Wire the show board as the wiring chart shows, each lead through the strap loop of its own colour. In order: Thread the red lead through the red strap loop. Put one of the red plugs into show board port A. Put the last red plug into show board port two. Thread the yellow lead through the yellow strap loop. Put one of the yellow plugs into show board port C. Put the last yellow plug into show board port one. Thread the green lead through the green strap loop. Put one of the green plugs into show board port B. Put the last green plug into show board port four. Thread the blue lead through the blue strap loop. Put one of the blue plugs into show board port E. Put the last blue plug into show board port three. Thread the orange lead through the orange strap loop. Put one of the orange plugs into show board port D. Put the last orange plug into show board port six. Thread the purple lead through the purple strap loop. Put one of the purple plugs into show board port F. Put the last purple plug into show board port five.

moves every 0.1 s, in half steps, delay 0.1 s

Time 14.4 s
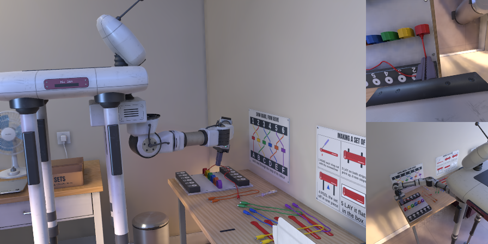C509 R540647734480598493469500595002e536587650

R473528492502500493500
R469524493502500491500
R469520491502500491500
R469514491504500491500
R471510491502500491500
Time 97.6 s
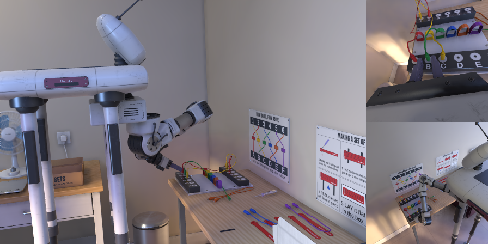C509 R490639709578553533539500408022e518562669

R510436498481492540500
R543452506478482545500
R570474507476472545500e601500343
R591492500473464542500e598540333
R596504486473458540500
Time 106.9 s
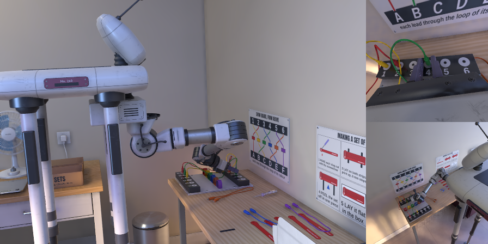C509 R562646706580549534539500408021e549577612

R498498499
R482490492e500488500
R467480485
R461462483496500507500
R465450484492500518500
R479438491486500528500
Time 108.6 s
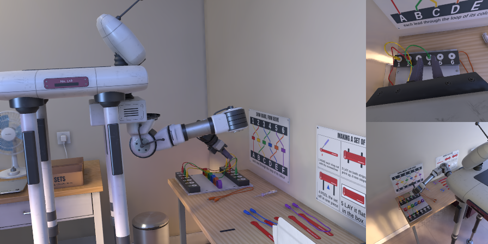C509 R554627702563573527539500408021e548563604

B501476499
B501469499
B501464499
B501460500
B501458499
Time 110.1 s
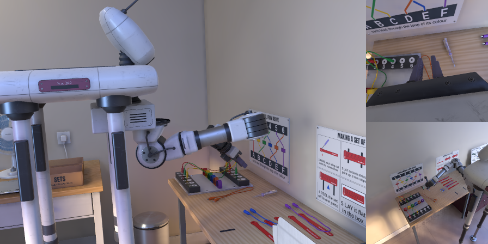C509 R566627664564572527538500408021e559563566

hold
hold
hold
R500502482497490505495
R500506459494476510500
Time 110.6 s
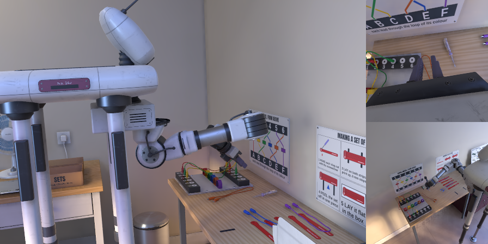C509 R566627664563573527539500408021e559563566

R502510427490458517500
R499514405485444522500
R499516389481436523500
R498518383477432522500
R499518381474430519500
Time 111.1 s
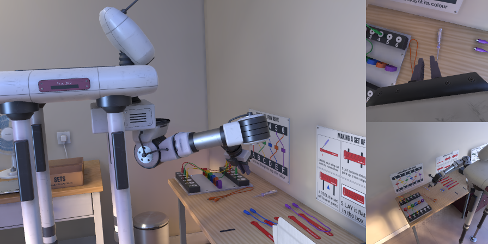C509 R566631642537585538573499432016e554560536

R498518379471428517500
R498518377467428515500
R499518374464426511500
R497522373463426507500
R499524374464426503500
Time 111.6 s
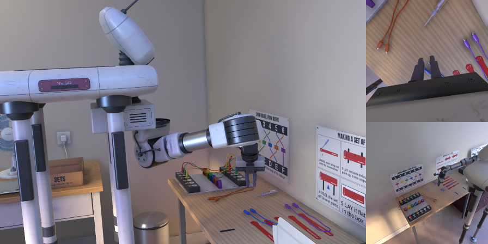C509 R565635612504597526599499487016e541556513

R499532383467432498500
R499540397470440495500
R499542422476456496500
R500536451484470496500
R500522475
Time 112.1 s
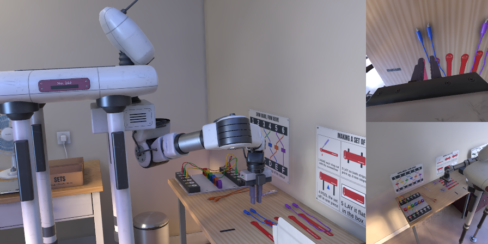C509 R564643588499600504594500534016e534556506

R500510492498494499500
hold
hold
R500500500
R504506501
R518524506500502500500
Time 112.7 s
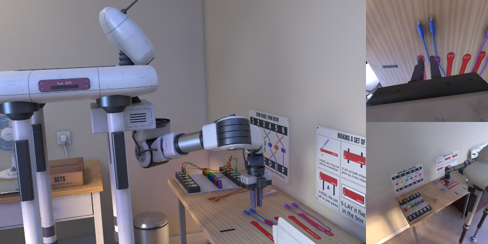C509 R564646585500600500591500541016e534557505

R529544509
R532554511
R527552510
R516544506
R507532502
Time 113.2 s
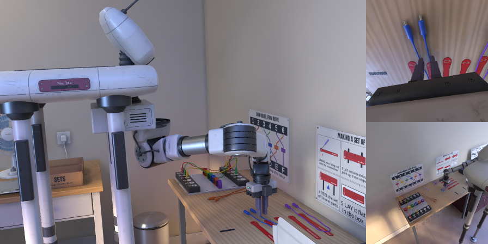C509 R570656587500600500592500540016e539563509

R500516500
R500508500
hold
hold
R500508500500500500484
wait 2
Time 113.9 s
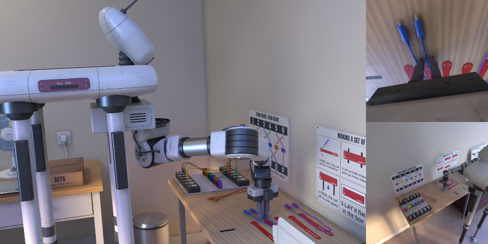C509 R571659587500600500592500540016e541565510

hold
hold
hold
R502498501
R500474502
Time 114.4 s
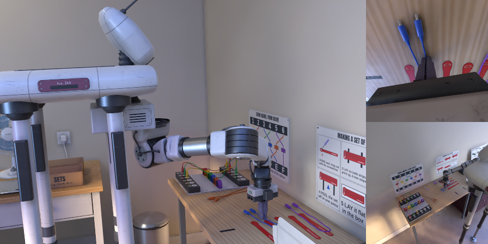C509 R571659587500600500592500540002e540565510

R497440505501498498500
R487402514503492495500
R479382524502484493500
R473374533502480493500e478448495
R472372536502478491500e484474492
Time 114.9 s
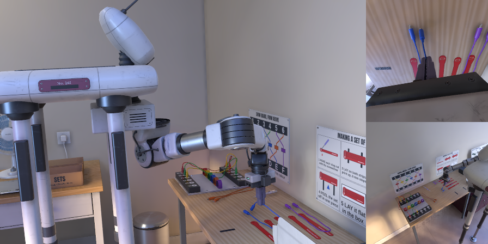C509 R570645589502600501590497543002e537555509

R470372536502476491500e490488494
R470372536502476491500e498496500
R470372538502476491500e502486510
R468374543502476491500e515494519
R459380551502476491500e521484536
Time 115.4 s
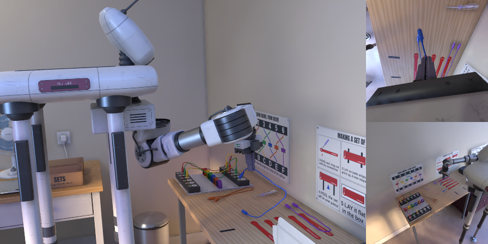C509 R562610599510599505578489561002e534551508

R450392564502474491500e525472549
R440410581502472493500
R431430594501470498500e547478587
R422456602502472500500e552490602
R418476607502472501500e544486611
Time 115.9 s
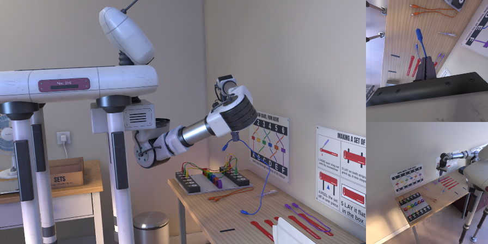C509 R549584617515598510561483577002e541544522

R416490610502474501500e543496621
R416496610502474501500e541508630
R419504611503474503500e529504631
R428510615503472503500e513496627
R443520619501468506500e507504626
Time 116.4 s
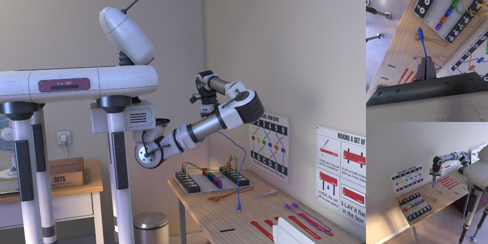C509 R529581644511598514542483589002e552543553

R469536621500464506500e507524618
R504556614498464509500
R535570600497464511500
R562576581495468512500
R579578567492470510500e505556554
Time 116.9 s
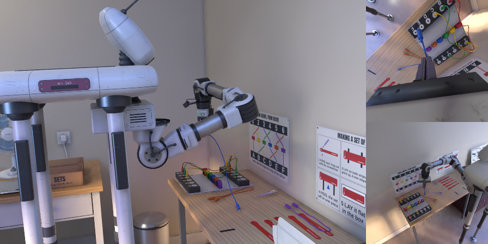C509 R523592673500599514515487598002e554550581

R585580561490472511500e501550551
R589580558491472513500e496552557
R588580556491472513500
R586582555491474513500
R580582554490476511500
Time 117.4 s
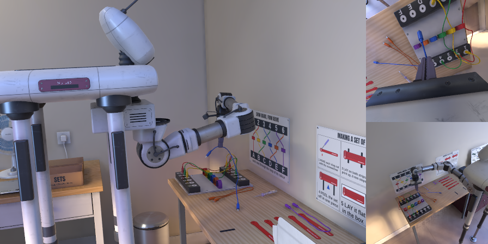C509 R543611688486599504491495599002e553564596

R568588551492480510500
R549592546494486510500
R530590538498492507500
R515574527499496504500
R508550516
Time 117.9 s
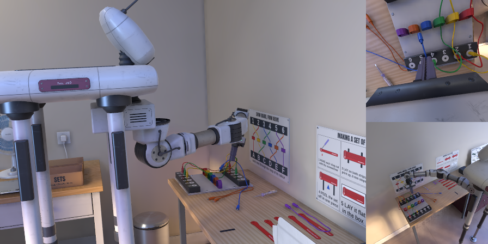C509 R556633701477597494476500597002e544577618

R506526507
hold
hold
hold
hold
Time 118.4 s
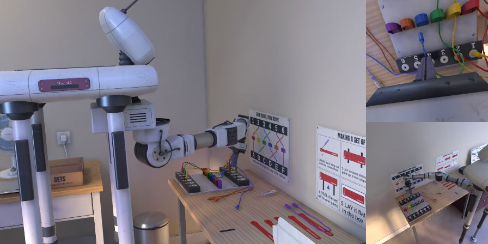C509 R558639703476597494475500597002e541581621

hold
hold
hold
hold
R486510501500508500500
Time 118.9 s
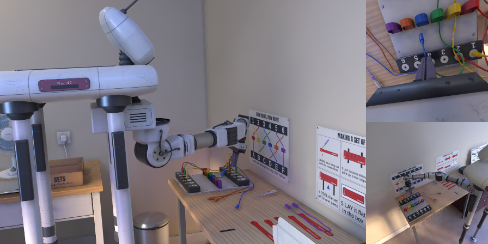C509 R558639703476597494475500597002e541581621

R471520501500516500500
R465530499500516498500
R470532495
R472532495501504496500
R471532493501500496500
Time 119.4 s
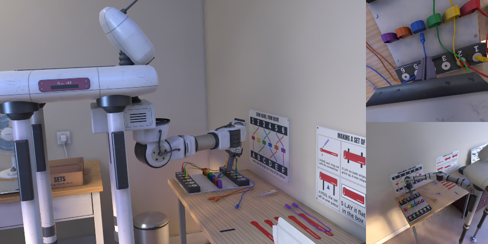C509 R552644703477597496484500599002e544583617

R471530493500500494500
R473528492500500494500
R473522492502500493500
R471518493502500493500
R471514493502500491500
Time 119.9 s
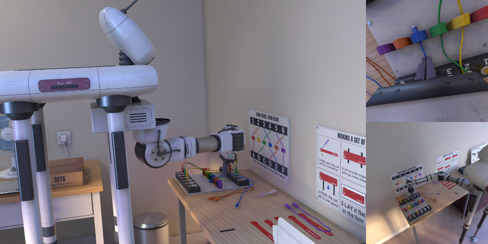C509 R545652701482598497484500599002e547585613

R471510493500500492500
R473506492502500491500
R476506494500500494500
R484504496501500496500
hold
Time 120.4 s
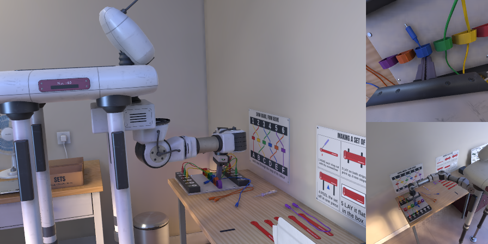C509 R539654699489599498484500599002e548585610

hold
hold
hold
R500500500500500500518
hold
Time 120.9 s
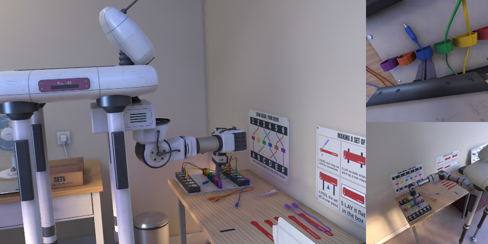C509 R537654699490599499484500599002e548585610

hold
hold
hold
hold
R500492500
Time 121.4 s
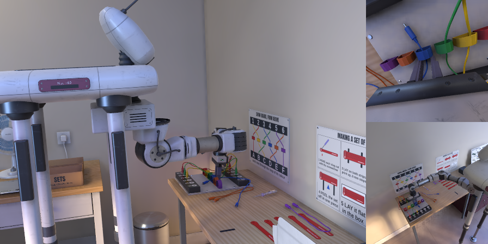C509 R537654699490600499484500599020e548585610

R500476500
R500454500
R500438500
R500438500
R500450500
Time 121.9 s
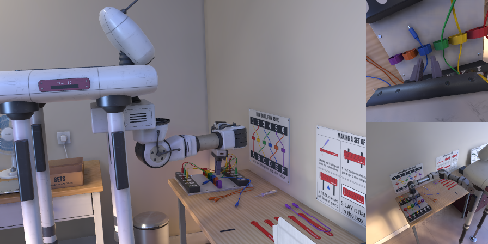C509 R537645699490600499484500599020e549581610

R502470500
hold
R500498500
hold
hold
R496496499499516496500
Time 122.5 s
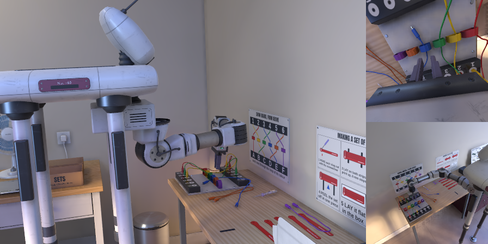C509 R537640699490599499484500599020e549577609

R493494498500536492500
R488490495499562486500
R485488491498582482500
R479486491493598481500
R479488491491604480500
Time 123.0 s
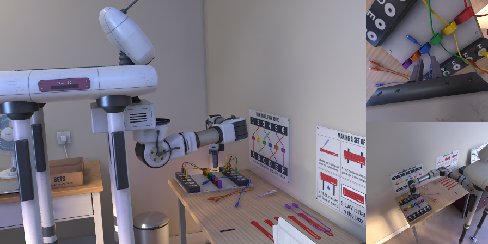C509 R535637698500600499530500595020e549573609

R479496491485608481500
R479502491482608484500
R481506490479610489500
R481508488477608491500
R481510488476608496500
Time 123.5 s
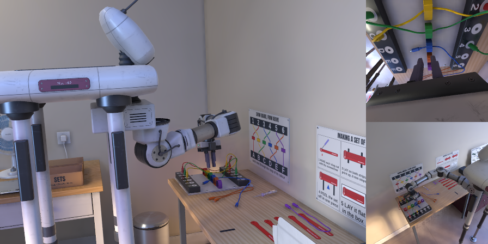C509 R530637695506598480595501532020e543568617

R479508491475608500500
R481510490476608504500
R479514491477606508500
R483524490480600511500
R484534492485590514500
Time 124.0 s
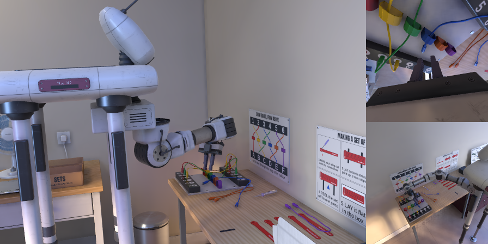C509 R524640693477592467582500443020e539573623

R488538495490566511500
R493532496494542508500
R496518499497520503500
R498506499499508502500
hold
